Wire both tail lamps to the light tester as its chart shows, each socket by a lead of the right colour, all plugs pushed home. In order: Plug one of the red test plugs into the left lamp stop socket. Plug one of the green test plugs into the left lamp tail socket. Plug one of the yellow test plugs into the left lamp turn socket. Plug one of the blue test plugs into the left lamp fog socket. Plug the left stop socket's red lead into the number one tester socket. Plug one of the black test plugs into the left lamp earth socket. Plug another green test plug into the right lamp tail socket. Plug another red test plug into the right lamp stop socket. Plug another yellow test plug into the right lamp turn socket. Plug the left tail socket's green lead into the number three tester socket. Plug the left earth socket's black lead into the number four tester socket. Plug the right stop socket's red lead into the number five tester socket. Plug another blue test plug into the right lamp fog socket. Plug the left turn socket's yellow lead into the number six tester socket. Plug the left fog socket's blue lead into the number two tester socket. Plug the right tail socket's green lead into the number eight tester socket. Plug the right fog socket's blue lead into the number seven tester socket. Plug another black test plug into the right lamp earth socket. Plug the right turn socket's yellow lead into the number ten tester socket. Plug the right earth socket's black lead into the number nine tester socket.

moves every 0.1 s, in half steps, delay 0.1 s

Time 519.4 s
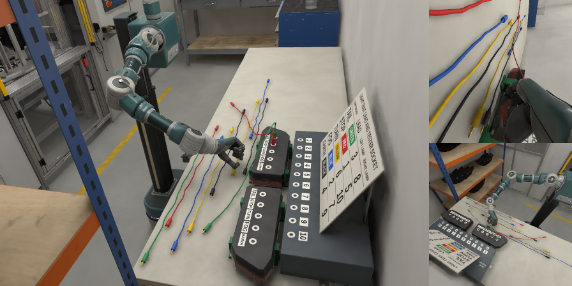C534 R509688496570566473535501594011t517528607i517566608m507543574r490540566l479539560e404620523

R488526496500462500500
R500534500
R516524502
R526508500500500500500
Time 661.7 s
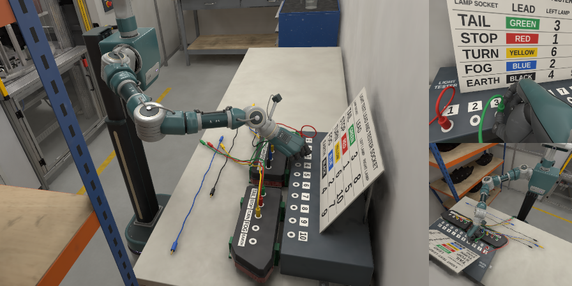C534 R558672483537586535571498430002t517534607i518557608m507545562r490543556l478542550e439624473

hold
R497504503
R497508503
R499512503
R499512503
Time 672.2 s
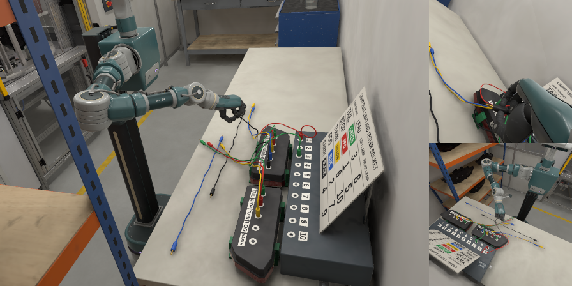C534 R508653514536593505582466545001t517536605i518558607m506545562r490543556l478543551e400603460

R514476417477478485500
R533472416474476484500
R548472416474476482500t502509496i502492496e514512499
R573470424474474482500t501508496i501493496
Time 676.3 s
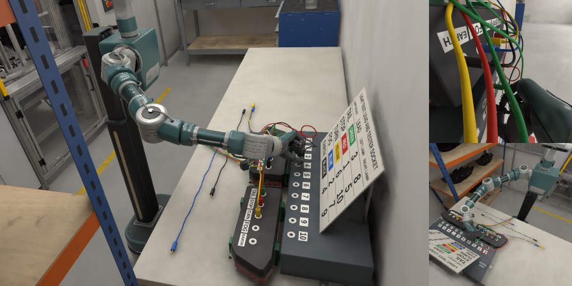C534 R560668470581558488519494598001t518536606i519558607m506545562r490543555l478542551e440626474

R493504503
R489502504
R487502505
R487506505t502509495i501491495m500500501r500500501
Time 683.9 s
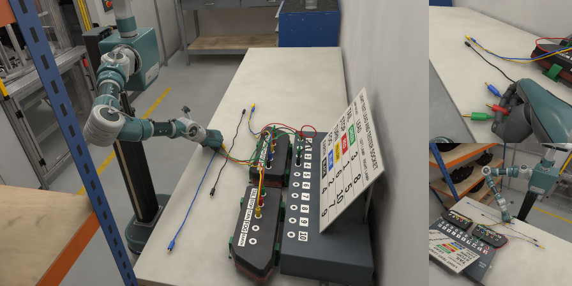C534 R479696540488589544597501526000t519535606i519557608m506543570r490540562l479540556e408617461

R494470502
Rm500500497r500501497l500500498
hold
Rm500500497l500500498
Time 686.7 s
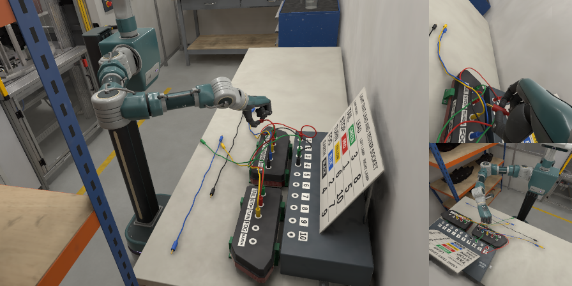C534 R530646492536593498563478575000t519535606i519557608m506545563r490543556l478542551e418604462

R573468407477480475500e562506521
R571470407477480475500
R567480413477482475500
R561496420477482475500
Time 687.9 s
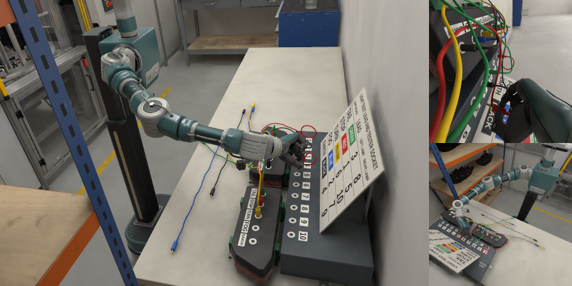C534 R557663458576563486524493597000t519535606i519557608m506545563r490543556l478542551e444622475

hold
hold
hold
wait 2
R496496506
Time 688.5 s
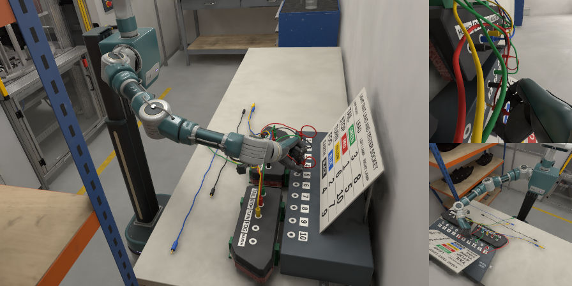C534 R557666458576563485524493597000t519535606i519557608m506545563r490543556l478542551e444623476

hold
hold
hold
R496502506490498497500
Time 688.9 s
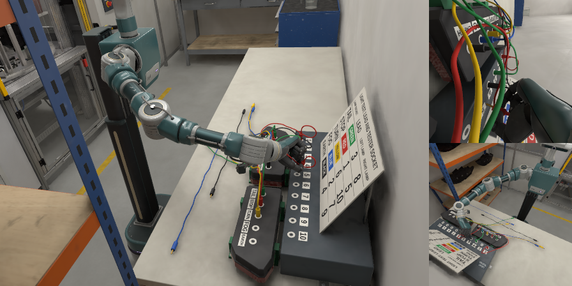C534 R557665458576563485524493597000t519535606i519557608m506545563r490543556l478542551e443623475

R494508507483498496500
R491512506487498499500
R491512504
R493508505
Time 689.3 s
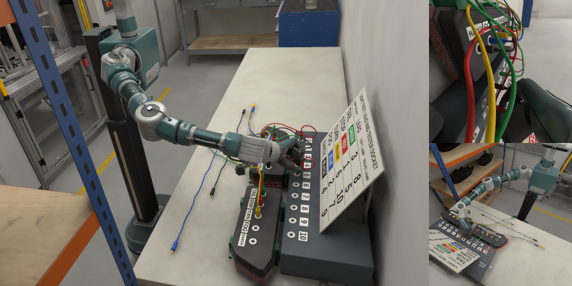C534 R556668458577561481523501597000t519535606i519557608m506545563r490543556l478542551e441624474

R495506504
R493502505
R490502506
R485504506500500500500
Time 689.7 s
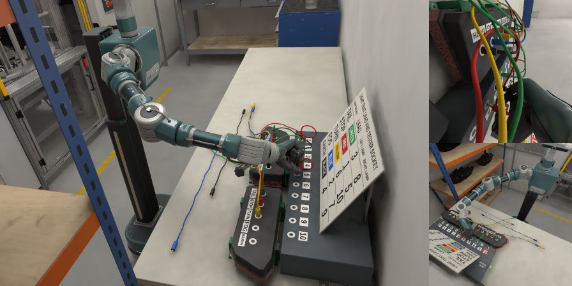C534 R555669458577561481523501597000t519535606i519557608m506545563r490543556l478542551e440625474

R485508506
R489510504501500504500
R493512503500500506500
R495514504500500506500
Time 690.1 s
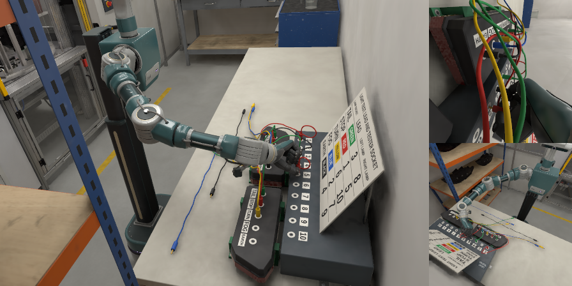C534 R554670459576562481523501597000t518535606i518557608m506545563r490543556l478542551e439625473

R495512504
R495516504
R494518502
R494520502
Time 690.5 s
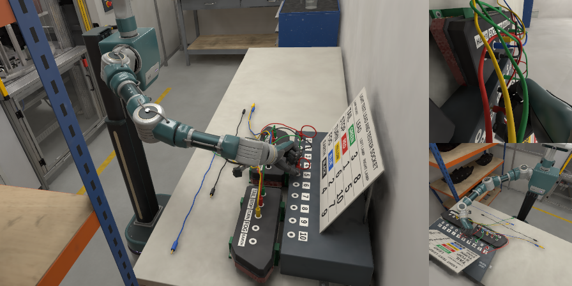C534 R554671459576562481523501597000t517535606i518557608m506545563r490543556l478542551e439625473

R495520504
R497522503
R497524503
hold
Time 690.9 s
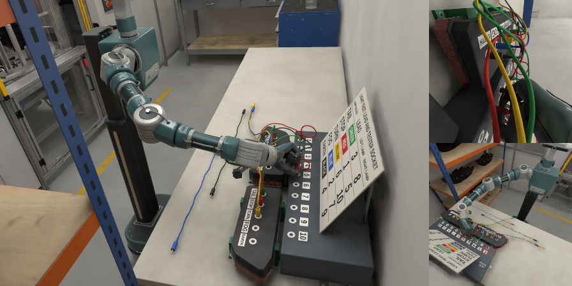C534 R554672459576562482523500597000t515536605i518557608m506545563r490543556l478542551e440626474

hold
hold
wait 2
R497506503500500500500t504518490i504482488
R497498503t503511494i502489492m500499503r500499502l501499502
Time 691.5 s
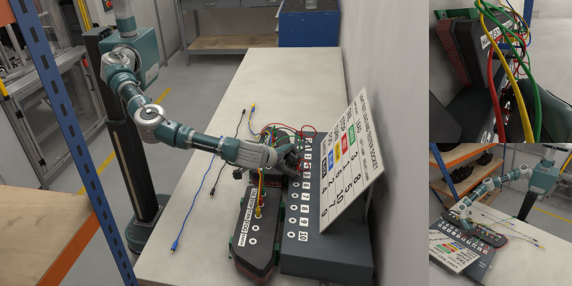C534 R554673459576563482523500597001t515536605i518557608m506545563r490543556l478542551e440627474

Rt502501499i500500497m500500506r500499503l501499503
R499496503t502493502i499508499m500498508r500499506l501498507
Rt502492503i499509500m500500504r500499505l500499504
R493494505501500502500t501491503i499508501m500500502
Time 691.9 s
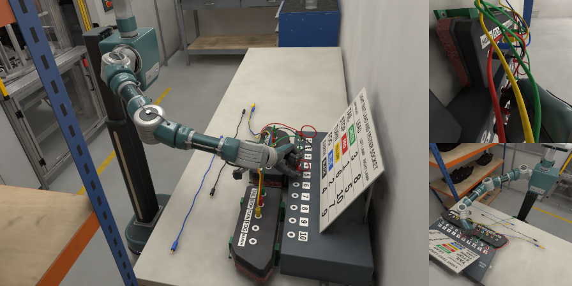C534 R554673459576563482523500597002t517534605i518559607m506544569r490541559l479541554e439626474

R478484509503500512500t500497500i499503501m500500503r500500503l500500502
R460470514506500526500t500500499m500500504r500500503
R454454514510500541500i500499500e509442490
R456442513512500551500t500501499r500500502l500499501
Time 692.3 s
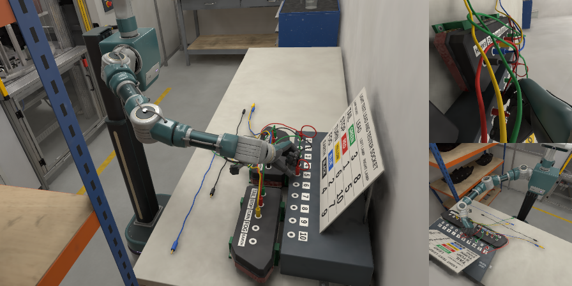C534 R548669460567572484523500597012t517527607i517567608m506543573r490541564l479540558e437619471

R461422509511506554500
R458412504508514546500l500499501
R445424485501528525500r500499501
R428446471494536507500
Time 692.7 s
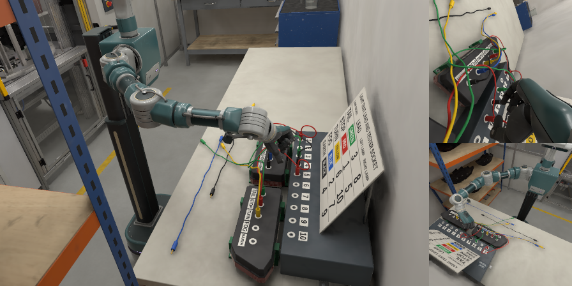C534 R539654461538591486530502595011t517528606i517566608m506544574r490541566l478539559e436607469

R412470458490540496500
R403492450488544492500e370490459
R396510444488544492500e366496472
R394518443488542492500e371502485
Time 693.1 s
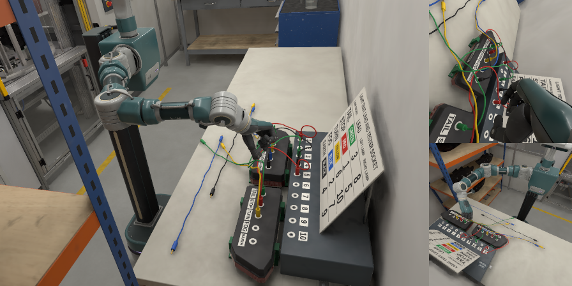C534 R519649449534589468558508581011t517528606i517566608m506544574r490540566l478539559e408604460

R391520442488542492500
R390518440488544492500
R392518440486544493500
R395518441486544493500
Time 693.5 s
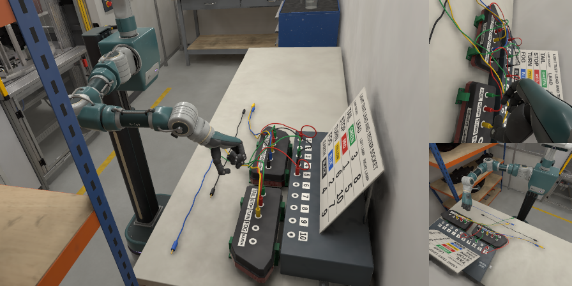C534 R496653436526583451581509558011t517528606i517566608m506544574r490540566l478539559e383605461

R395518441489542494500
R394518439489542494500e415504525
R394522439486544493500
R396526440486546493500
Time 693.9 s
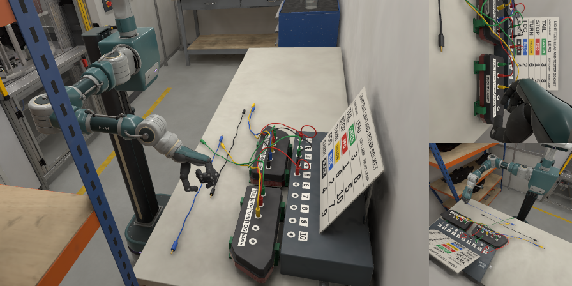C534 R476657423515578439594509534011t517528606i517566608m506544574r490540566l478539559e369605465

R410542447486546493500
R431566461486548493500
R459584478486544493500
R486592491486538493500
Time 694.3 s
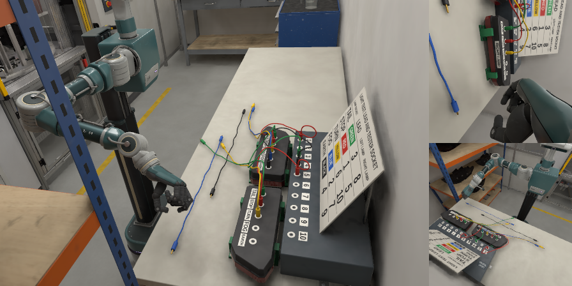C534 R456666412496571430600505500011t517528606i517566608m506544574r490540566l478539559e359605469

R500590500489530494500
R505582502492520497500
R503558501495510498500
R499528503
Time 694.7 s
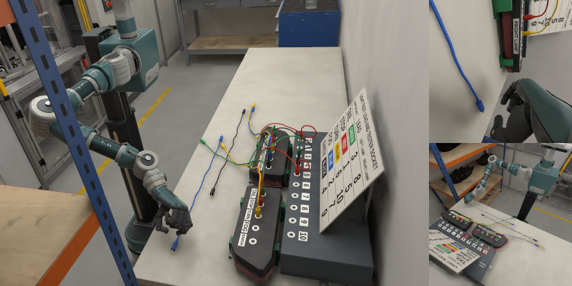C534 R454685410484566427597500478011t517528606i517566608m506544574r490540566l478539559e369608465

hold
hold
hold
hold
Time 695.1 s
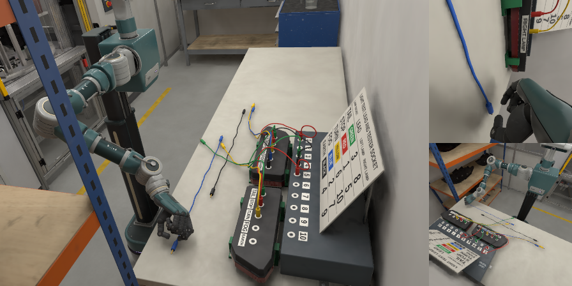C534 R454689410483566427597499476011t517528606i517566608m506544574r490540566l478539559e371608464

R501498502
R502498499
hold
hold
hold
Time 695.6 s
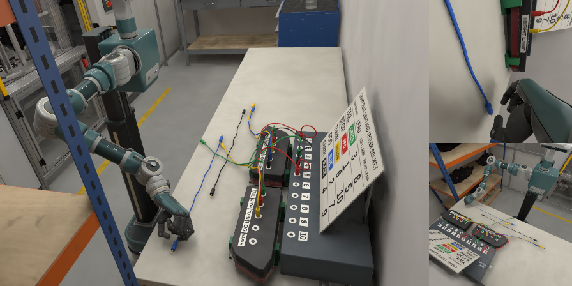C534 R455689410483566427597499476011t517528606i517566608m506544574r490540566l478539559e372608464

R501514502i500499500
R503530501500502500500t500505499i501495498m500500499r500501499l501500499
R503534501t500502500i500498500m500500501l501500500e533498491
R500524500500500500500t500503499i500497499m499500500r500500499e526496494
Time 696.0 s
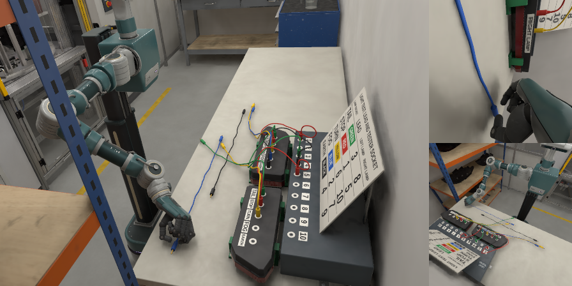C534 R455693409482566427597499476008t517530606i518563607m506544573r490540566l479539559e374609463

R498512501t501507497i501493497m500500497r500500497l500501498
Rt500499500i500499500m500500501r500500501l500500501
Rt500502500i500497500m500500499r500500499l500500499
Rt500499501i500500501m500500497r500500497l500500498
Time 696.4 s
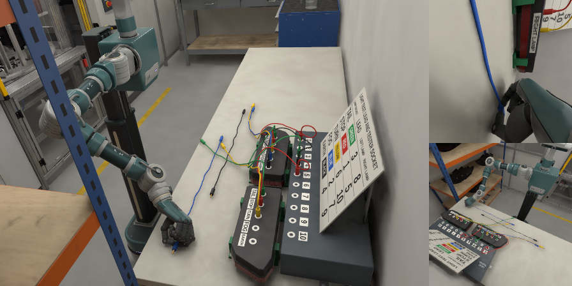C534 R455696409483566427597499476003t518533605i518560606m506543573r490540565l479539559e378608462

Rt500500501m500500497r500500497
R500502500t501502499i501497499m500500497r500500497l500500498
R503504497t501505498i501494498m500500497r500501498l500501498
R505506496t501509496i501491496r500500497l501501498
